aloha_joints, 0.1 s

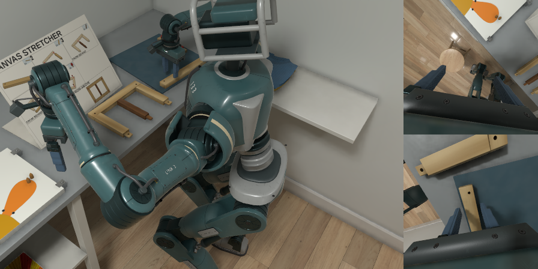R joints 109 75 -105 132 -85 89 -11, 327 -284 856, 0 0 -100, 93 -38 0, 44. L joints 161 71 -126 106 119 -115 49, 329 381 1072, 0 0 -100, 26 -97 0, 110. Torso joints 266. Base. Camera -139 901 1772, 18 -69 -70, -95 -31 6
[2.807, 1.245, -2.206, 1.857, 2.072, -2.007, 0.861, 1.00, 1.895, 1.304, -1.836, 2.305, -1.475, 1.555, -0.194, 0.40, 0.266, 0.000, 0.000, 0.000]

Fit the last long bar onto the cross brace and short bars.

[2.807, 1.244, -2.206, 1.857, 2.072, -2.007, 0.861, 1.00, 1.888, 1.306, -1.840, 2.308, -1.483, 1.549, -0.192, 0.40, 0.266, 0.000, 0.000, 0.000]
